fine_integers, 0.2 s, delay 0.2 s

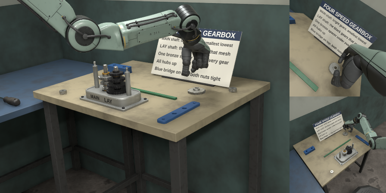R 727 -204 77, -3 13 -99, 98 21 0, 17, tips 22 31 128, 23 82 130, 8 53 89, -13 48 80. Base. Camera -426 -1104 494, 67 67 -32, 69 -72 -6
72681,-20402,7703,-19052,-23578,-1224,1699,2201,3110,12834,2280,8160,13040,830,5277,8950,-1341,4839,7959,0,0,0

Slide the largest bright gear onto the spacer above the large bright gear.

75253,-21676,4191,-19338,-23576,-1213,1707,2189,3104,12834,2258,8159,13032,831,5278,8903,-1340,4845,7919,-12,0,0
